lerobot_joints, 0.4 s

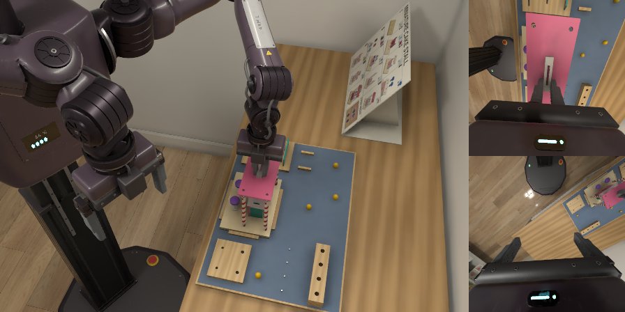R joints 162 10 -127 113 -40 57 -164, 377 -14 519, 0 0 -100, 0 100 0, 110. L joints 80 90 -104 124 -69 -13 61, 311 373 203, 1 0 -100, 86 51 0, 13. Torso joints 894. Base. Camera 782 -181 1114, -46 45 -76, 72 70 -2
{"right_j1.pos": 161.8, "right_j2.pos": 10.2, "right_j3.pos": -127.1, "right_j4.pos": 113.4, "right_j5.pos": -39.8, "right_j6.pos": 56.7, "right_j7.pos": -164.2, "right_grip.pos": 100, "left_j1.pos": 80.5, "left_j2.pos": 90.4, "left_j3.pos": -104.4, "left_j4.pos": 123.7, "left_j5.pos": -69.3, "left_j6.pos": -13.3, "left_j7.pos": 61.2, "left_grip.pos": 12, "t1.pos": 894.1, "forward.pos": 0.0, "left.pos": 0.0, "turn_left.pos": 0.0}

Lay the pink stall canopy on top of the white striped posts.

{"right_j1.pos": 161.8, "right_j2.pos": 10.2, "right_j3.pos": -127.1, "right_j4.pos": 113.4, "right_j5.pos": -39.8, "right_j6.pos": 56.7, "right_j7.pos": -164.3, "right_grip.pos": 100, "left_j1.pos": 80.2, "left_j2.pos": 90.1, "left_j3.pos": -104.5, "left_j4.pos": 123.5, "left_j5.pos": -68.9, "left_j6.pos": -13.5, "left_j7.pos": 61.2, "left_grip.pos": 0, "t1.pos": 894.1, "forward.pos": 0.1, "left.pos": 0.0, "turn_left.pos": 0.0}
